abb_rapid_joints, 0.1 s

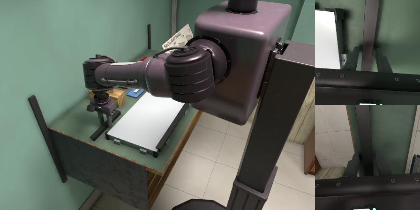R joints 73 73 -119 50 -49 23 -22, 354 -675 25, 0 0 -100, 99 15 -1, 35. L joints 75 4 -108 44 -66 2 52, 574 68 26, 0 0 -100, 99 15 0, 35. Torso joints 868. Base. Camera -122 623 755, 46 -66 -59, -82 -57 -1
T_ROB_R: MoveAbsJ [73.2,73.0,-119.5,50.3,-49.2,22.7,-21.5], vmax, fine, tool0;
T_ROB_R: g_MoveTo 34.9;
T_ROB_L: MoveAbsJ [75.0,4.0,-107.7,44.0,-66.1,2.3,51.6], vmax, fine, tool0;
T_ROB_L: g_MoveTo 34.8;
Set_torso [868.4];
Set_base [0.0,0.0,0.0];

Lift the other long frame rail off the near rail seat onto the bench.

T_ROB_R: MoveAbsJ [73.4,73.3,-119.4,50.9,-49.4,22.3,-21.4], vmax, fine, tool0;
T_ROB_L: MoveAbsJ [75.1,4.5,-107.5,45.0,-66.2,2.0,52.0], vmax, fine, tool0;
Set_base [0.1,-0.1,0.0];
